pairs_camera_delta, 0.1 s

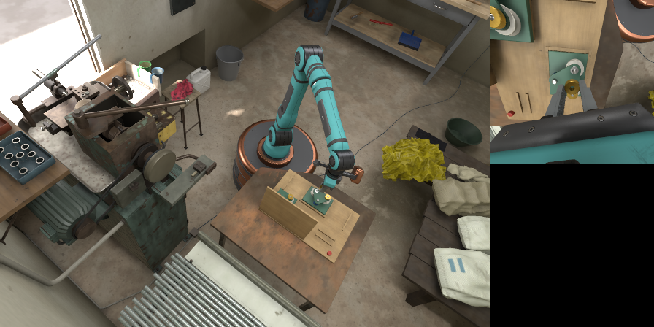R 371 113 1391, -12 56 82, 31 -76 57, 27. Base. Camera 2077, 13 -56 -82

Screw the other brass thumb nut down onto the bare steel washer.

position x=-4 y=-7 z=+9 rotation rx=+1.3 ry=-5.3 rz=-7.8 grip=-27 | base forward=+0 left=+0 turn_left=+0.0
